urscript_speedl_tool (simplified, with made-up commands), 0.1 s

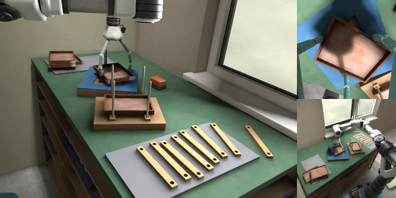R -139 407 1121, -1 100 3, 52 3 -85, 143, tips 0 -73 200, 70 40 200, -70 40 199. Base. Camera 1290, 4 44 90, 100 -8 0

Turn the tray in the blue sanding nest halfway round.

speedl(in_tool([-0.004, 0.006, -0.002, 0.00, -0.01, -0.77]), a=5)
rq_move(69)
set_thumb([0.000, 0.000, 0.000])
set_index([0.000, 0.000, 0.000])
set_middle([0.000, 0.000, 0.000])
set_base([0.000, 0.000, 0.00])
